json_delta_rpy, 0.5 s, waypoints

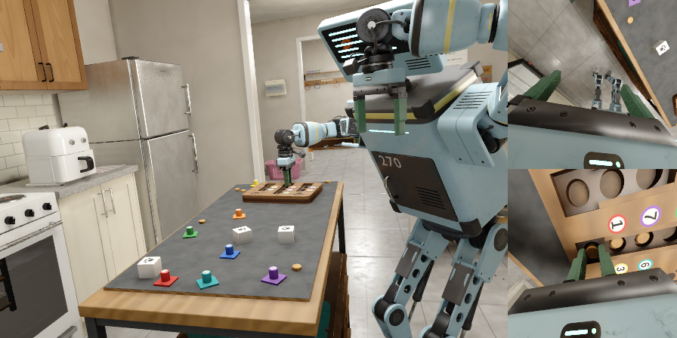R 234 -567 891, 0 0 -100, 72 69 -1, 23. L 421 264 1188, 0 0 -100, 0 -100 0, 110. Base. Camera 980 917 1275, -36 -91 -18, -92 38 -10

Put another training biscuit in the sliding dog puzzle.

{"right": {"position": {"x": -0.2, "y": -0.1, "z": 1.4}, "rotation": {"roll": 0.2, "pitch": -0.5, "yaw": 0.0}, "grip": 0.34}, "left": {"position": {"x": -0.1, "y": -0.1, "z": 0.2}}}
